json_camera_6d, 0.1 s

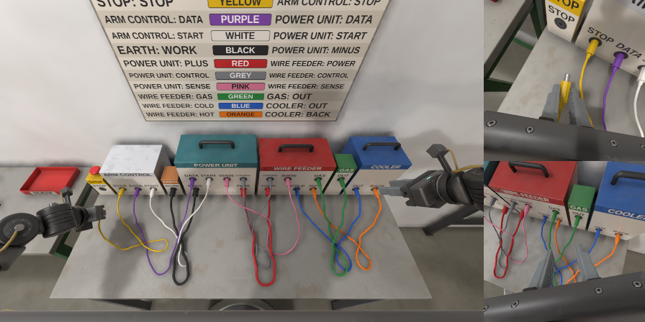R 412 74 588, -28 11 95, 88 -37 30, 34. L -521 193 768, -13 17 98, 97 -19 16, 15. Base. Head 0 51. Camera 820, 0 -62 -78
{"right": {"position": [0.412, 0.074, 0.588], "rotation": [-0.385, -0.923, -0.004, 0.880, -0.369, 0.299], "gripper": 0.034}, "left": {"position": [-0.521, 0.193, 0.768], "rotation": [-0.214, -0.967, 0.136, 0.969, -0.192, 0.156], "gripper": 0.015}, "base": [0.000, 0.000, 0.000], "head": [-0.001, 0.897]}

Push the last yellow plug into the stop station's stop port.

{"right": {"position": [0.412, 0.073, 0.588], "rotation": [-0.385, -0.923, -0.003, 0.880, -0.368, 0.299], "gripper": 0.034}, "left": {"position": [-0.558, 0.172, 0.803], "rotation": [-0.095, -0.984, 0.149, 0.994, -0.085, 0.071], "gripper": 0.001}, "base": [0.000, 0.000, 0.000], "head": [-0.001, 0.896]}
